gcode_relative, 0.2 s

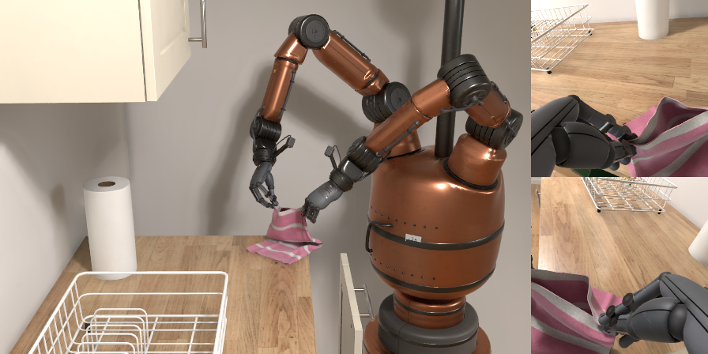R 466 -210 1019, -14 54 -83, 99 2 -15, 0, tips 12 40 104, 20 40 105, 3 42 106, -11 38 102. L 466 -86 1023, -11 -54 -83, -99 -3 14, 0, tips 12 -39 104, 20 -45 107, 3 -35 103, -11 -39 102. Camera 1668 1024 1694, -65 -68 -33, -72 69 -1

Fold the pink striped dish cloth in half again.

T1 G91 G1 X-4.8 Y0.3 Z0.3 A0.2 B-0.4 C-0.6 S0.0
T2 G91 G1 X-3.5 Y0.3 Z0.3 A0.3 B-0.3 C-1.0 S0.0
